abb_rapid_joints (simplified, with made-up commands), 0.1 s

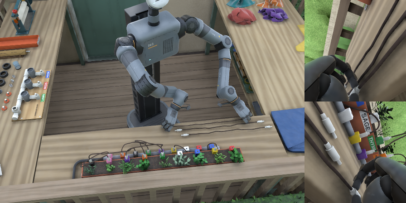R joints 89 24 -125 112 67 -101 142, 424 -151 12, -17 -55 -81, 80 -56 21, 0, tips 17 35 107, 25 58 109, 6 44 68, -13 41 59. L joints 24 54 -55 91 -12 -52 57, 633 332 11, 28 51 -81, -96 20 -21, 0, tips 17 -35 107, 25 -58 109, 6 -44 67, -13 -40 59. Torso joints 733. Base. Camera 1157 -604 1412, -54 28 -80, 49 87 -3
T_ROB_R: MoveAbsJ [88.6,23.8,-124.6,111.9,67.1,-101.2,142.1], v10, fine, tool0;
T_ROB_R: g_MoveTo 0.0;
T_ROB_R: Set_thumb [17.1,34.5,106.7];
T_ROB_R: Set_index [24.9,57.9,108.6];
T_ROB_R: Set_middle [5.6,44.0,67.7];
T_ROB_R: Set_ring [-13.3,40.5,59.3];
T_ROB_L: MoveAbsJ [23.8,54.2,-55.3,90.7,-12.1,-51.6,56.7], v10, fine, tool0;
T_ROB_L: g_MoveTo 0.0;
T_ROB_L: Set_thumb [16.9,-34.8,106.7];
T_ROB_L: Set_index [24.9,-57.8,109.0];
T_ROB_L: Set_middle [5.6,-44.1,67.1];
T_ROB_L: Set_ring [-13.3,-40.4,59.0];
Set_torso [733.1];
Set_base [0.0,0.0,0.0];

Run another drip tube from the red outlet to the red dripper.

T_ROB_R: MoveAbsJ [89.2,24.4,-124.2,112.7,67.4,-101.6,141.9], v40, fine, tool0;
T_ROB_R: Set_thumb [18.0,38.7,105.4];
T_ROB_R: Set_index [25.0,53.2,106.3];
T_ROB_R: Set_middle [5.6,44.1,65.5];
T_ROB_R: Set_ring [-13.3,41.5,57.1];
T_ROB_L: MoveAbsJ [23.9,54.7,-55.0,91.6,-11.4,-52.1,56.1], v50, fine, tool0;
T_ROB_L: Set_thumb [18.4,-38.9,105.3];
T_ROB_L: Set_index [24.9,-52.9,106.5];
T_ROB_L: Set_middle [5.6,-44.0,65.0];
T_ROB_L: Set_ring [-13.3,-41.4,57.8];
